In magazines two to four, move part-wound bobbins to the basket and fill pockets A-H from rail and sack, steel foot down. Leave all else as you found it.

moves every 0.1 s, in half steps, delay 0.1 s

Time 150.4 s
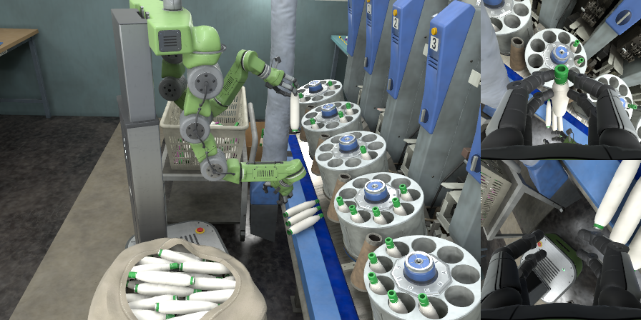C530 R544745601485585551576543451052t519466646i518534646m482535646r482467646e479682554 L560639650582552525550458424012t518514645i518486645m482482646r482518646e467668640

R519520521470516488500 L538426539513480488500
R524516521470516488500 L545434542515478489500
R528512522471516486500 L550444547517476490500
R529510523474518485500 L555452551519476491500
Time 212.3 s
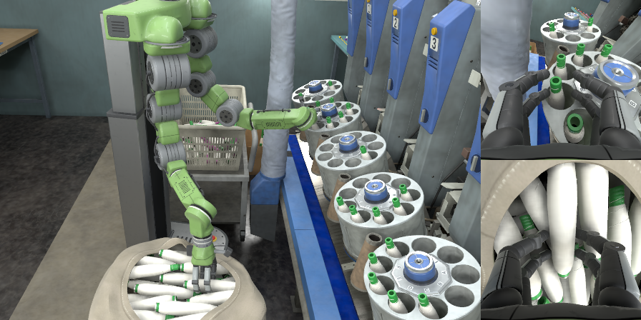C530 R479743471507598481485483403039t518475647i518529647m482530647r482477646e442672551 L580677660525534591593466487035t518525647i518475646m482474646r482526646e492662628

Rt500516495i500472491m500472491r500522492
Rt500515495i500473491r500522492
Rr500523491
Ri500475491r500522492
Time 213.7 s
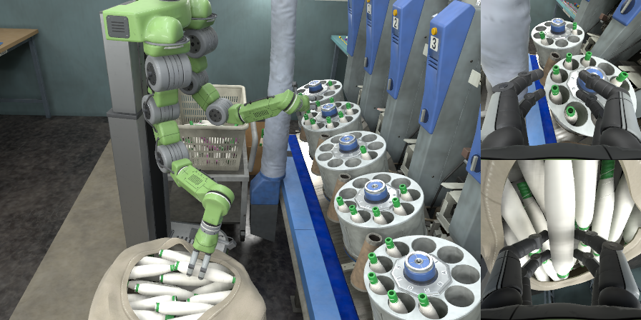C530 R471725471471595485492482402033t518476646i518526646m482526646r482477645e445668544 L573661651544539581589469466054t518535647i518465646m482466646r482535646e478663631

R460458503509498493500 L485494448493530506500
R465464501517494485500 L485500448492530508500
R478476500521492481500 L485502446492530508500
R495486502524490478500 L486504445495530507500
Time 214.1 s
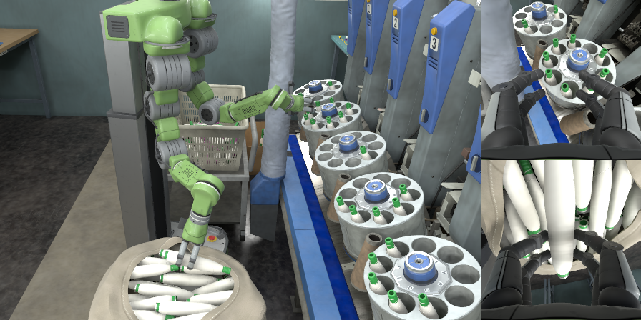C530 R463717472478597493494491401033t518476646i518525646m482526646r482477645e445666545 L570660638559546566581472448054t518535647i518465646m482466646r482535646e472663633

R511496505524488478500 L487506443495530507500
R526502511524486478500 L487506443493530506500
R538506518524484478500 L484508444492530508500
R547510522524484478500 L482510443492530508500
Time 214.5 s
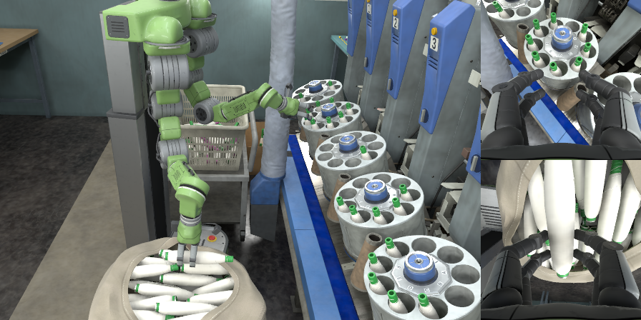C530 R468717474495599510504510401033t518476646i518525646m482526646r482477645e447664540 L567662625570552549568473432054t518535647i518465646m482466646r482535646e467664635

R554512527524484479500 L482508443493530506500
R559512531524484479500 L482508443493530506500
R564512535524482479500 L482508443492530508500
R568508539524482479500 L480510444494530508500
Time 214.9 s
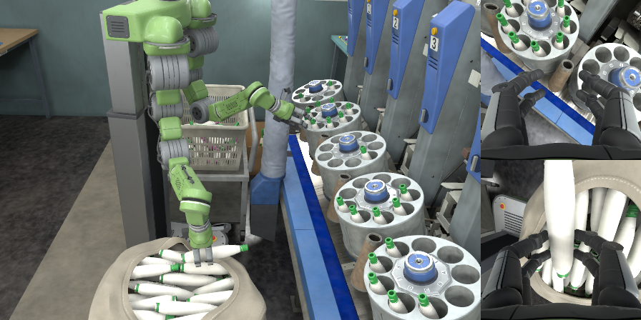C530 R481720481508596528519527406033t518476646i518525646m482526646r482477645e449662534 L563664611576557530552473419054t518535647i518465646m482466646r482535646e464664637

R570504544524482479500 L481508442493532506500
R571500549524482478500 L479510441492532508500
R569496552524482478500 L478510443492530508500
R570492557524482479500 L477510441493530506500
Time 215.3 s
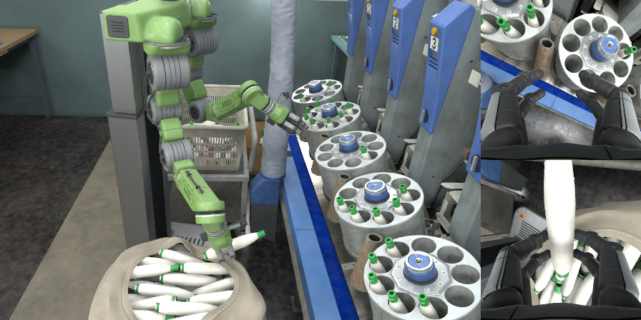C530 R497720491517587547537538416033t518476646i518525646m482526646r482477645e452660530 L559666597577563509534471410054t518535647i518465646m482466646r482535646e462665638

R568488565524480479500 L477508441493532506500
R568484571524480479500 L476510443493532506500
R566480577523482481500 L474510442493532506500
R562476582523482481500 L475508440493532506500
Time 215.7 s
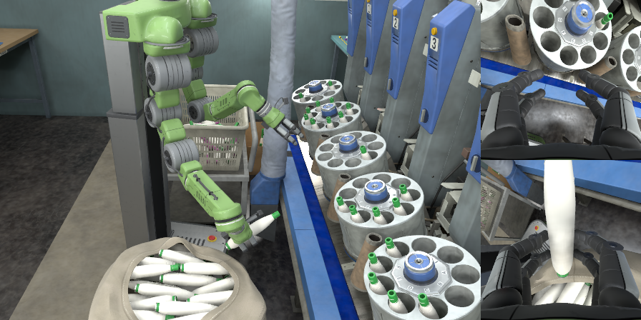C530 R512717506520574564555545430033t518476646i518525646m482526646r482477645e456658528 L554669583574566488513469406054t518535647i518465646m482466646r482535646e461665639

R557474582523482481500i500477492m500476492 L474508442493530506500
R554472583523482481500 L472508441493530506500
R552470584523482481500 L472510441491532505500
R549466585523484481500 L472510441491532505500
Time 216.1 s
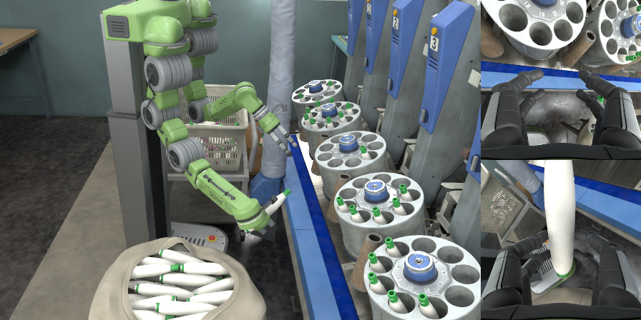C530 R525711524519560578571547447033t518476646i518525646m482526646r482477645e461657528 L548671569566568469493464407054t518535647i518465646m482466646r482535646e462666638

R548464587523484481500 L472508441493532506500
R544466583522484483500 L473508445493530506500
R524480551513490490500 L483506467495518502500
R506492518
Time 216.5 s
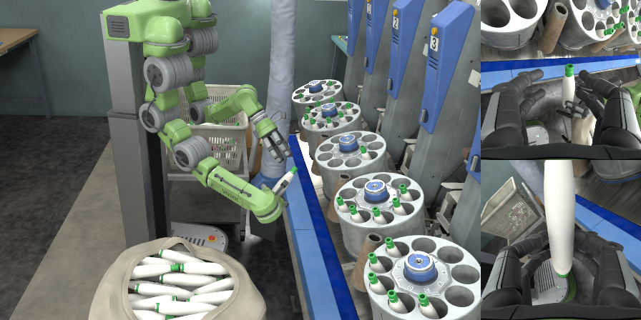C530 R535704541515544588582545464033t518476646i518525646m482526646r482477645e465657529 L542673556555569452474459412054t518535647i518465646m482466646r482535646e463667637

R498498504 L497498501
hold
hold
hold
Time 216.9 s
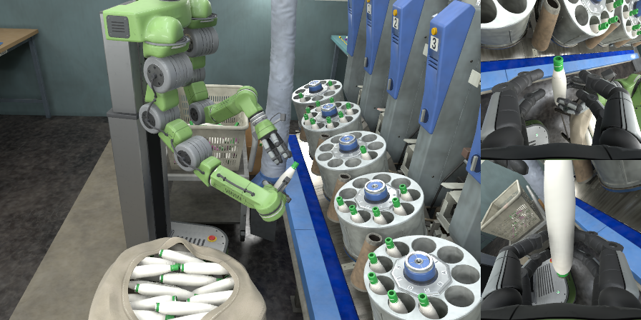C530 R535704542515544589582544464033t518476646i518525646m482526646r482477645e465657529 L542673555554568451473459413054t518535647i518465646m482466646r482535646e463667637

L499500502
L499500502
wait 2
L514516493499498502500t500495500i500505500m500505500r500495500
L528534484497496501500t500489500i500511500m500511500r500489500
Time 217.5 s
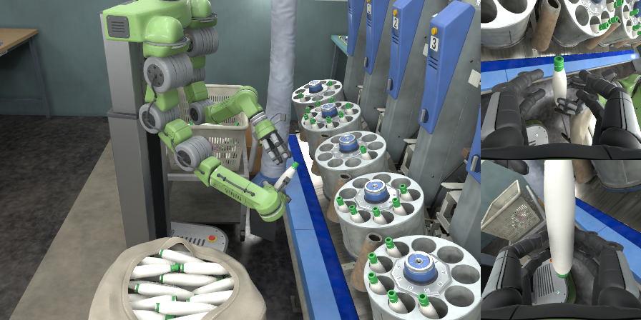C530 R535704542515544589582544464033t518476646i518525646m482526646r482477645e465657529 L543675555554569451474459413053t518534647i518466646m482466646r482534646e463667636

L533540479496496500500t500488500i500512500m500512500r500488500
L528534479496496500500t500488500i500511500m500512500r500488500
L515520489t500488500i500511500m500512500r500489500
Lt500498500i500502500m500503500r500498500
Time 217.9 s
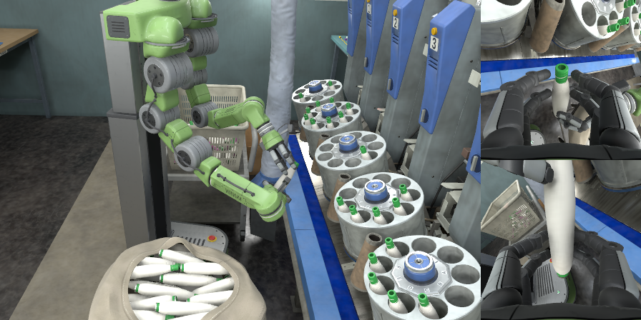C530 R536704542515544589582545464033t518477646i518526646m482526646r482477645e465657529 L549682551555568451477456413024t518519647i518479646m482480647r482521647e466668634

Lt500495498i500509497m500509497r500491497
Lt500491495i500515494m500517493r500483493
Lt500486494i500520491m500522490r500477490
Lt500489495i500515494r500478491
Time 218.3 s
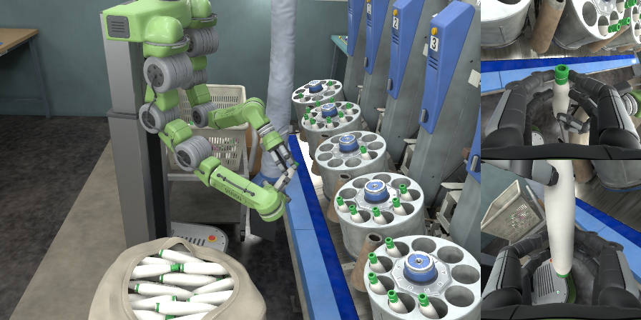C530 R535704542515544589582544464033t518476646i518525646m482526646r482477645e465657529 L549682551555568451477456413013t518515645i518486644m482482646r482520646e466668634

Rt500511496i500482495m500482494r500519493
Rt500504499i500494499m500494499r500507499
Rt500499500i500501500m500501500r500499500
Rt500499500i500501500m500501500r500499500
Rt500498500i500501500m500501500r500498500
Rt500498500i500501500m500501500r500498500
Rt500494500i500505500m500505500r500493500
Rt500490500i500511500m500510500r500490500
Ri500509500r500491500
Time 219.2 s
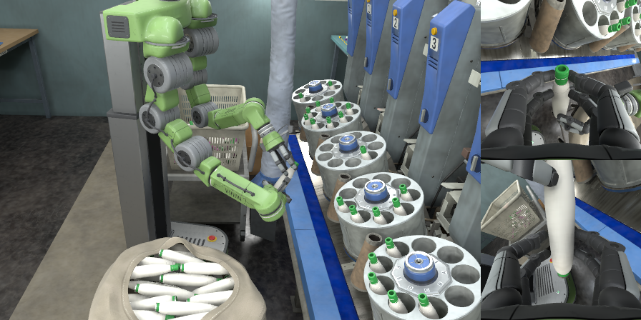C530 R536704542515544589582544464043t518471646i518530646m482531646r482471646e465657529 L549682551555568451477456413012t518515645i518486644m482482646r482520646e466668634

Ri500505500m500504500r500494500
Rr500497501
Rt500499501r500498501
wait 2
R498496495
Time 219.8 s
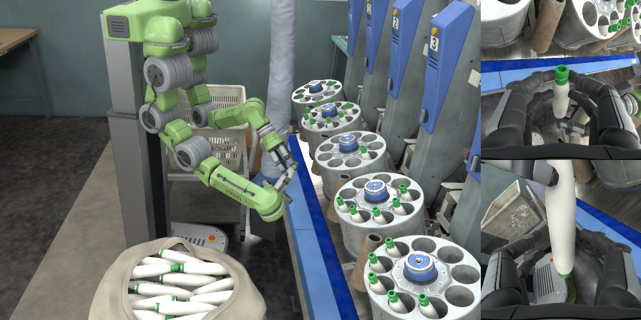C530 R535704542515544589582544464058t518463647i518537646m482537646r482463647e465657529 L549682551555568451477456413012t518515645i518486644m482482646r482520646e466668634

R493480460
R486466423495502502500 L504494502501500498500
R481472405485510505500 L523466507501498492500
R478488402477516508500 L542436513501494483500
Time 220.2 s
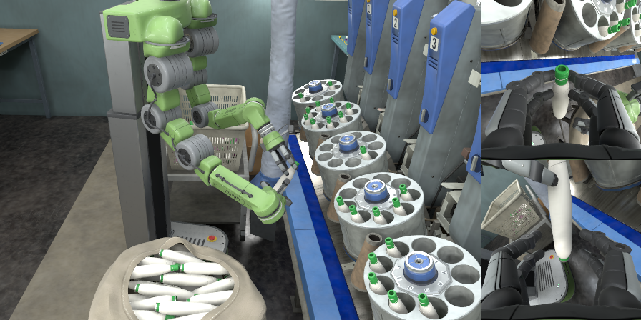C530 R533699528518548586580544459058t518463647i518537646m482537646r482463647e466652524 L552679551557567452476458413012t518515645i518486644m482482646r482520646e467668633

R472502406473518513500 L551420517500492478500
R466510408471518514500 L553420518501492477500
R460516412471518514500e484504491 L553422520500492478500
R453516414472520515500e483512495 L552422521502492479500e516496487
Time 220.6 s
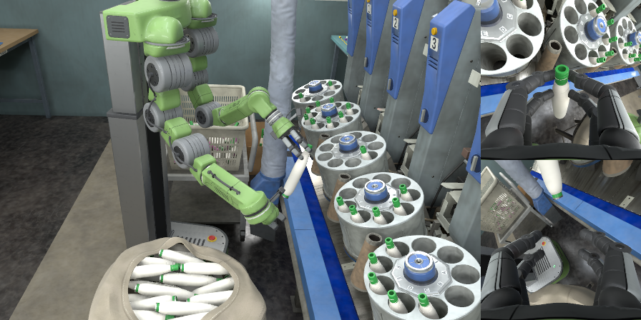C530 R526702507523566571569541440058t518463647i518537646m482537646r482463647e463651521 L564662555570556456474462411012t518515645i518486644m482482646r482520646e472666629

R447514418474522515500 L551420519503494477500
R442512420473522517500 L550416516500494478500
R439510423473522517500 L544416514499492480500
R435506426475522518500 L539414510499492480500
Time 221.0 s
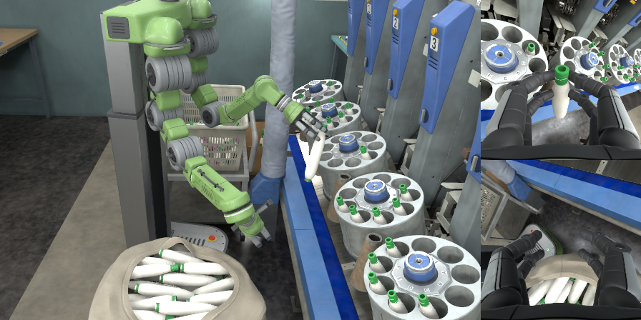C530 R514705489525581553552535422058t518463647i518537646m482537646r482463647e458652521 L575644558580545460473467409012t518515645i518486644m482482646r482520646e479662624

R431502431475522518500 L536412506499492480500
R428500433476522516500 L535410504502492479500
R425496441478524517500 L539414510505492478500
R424490447477524519500 L545422516508492475500
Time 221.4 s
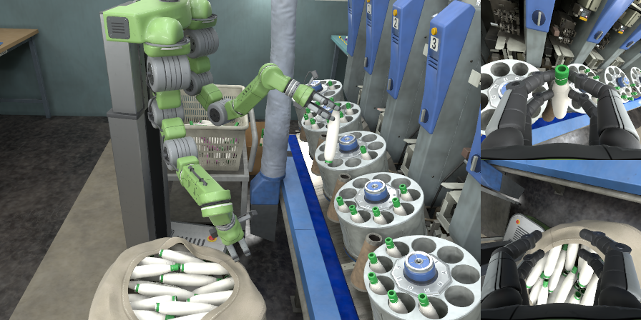C530 R498706473522591535534527410058t518463647i518537646m482537646r482463647e454653522 L585625559588532466474473407012t518515645i518486644m482482646r482520646e486657617

R428486453477524519500 L549436527513490475500
R429484462477524519500 L552450537519488475500
R437480474476522521500 L554466542521486476500
R445476486476520521500 L554476546521486476500
